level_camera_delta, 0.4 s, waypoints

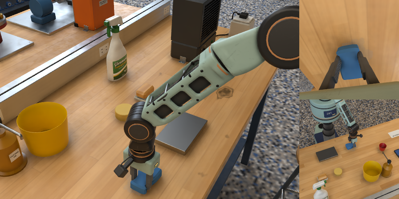R -14 730 590, -1 100 0, -86 0 52, 37. Camera 740, 1 59 81, 100 -1 0

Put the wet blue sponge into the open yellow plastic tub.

R483501525500500500498
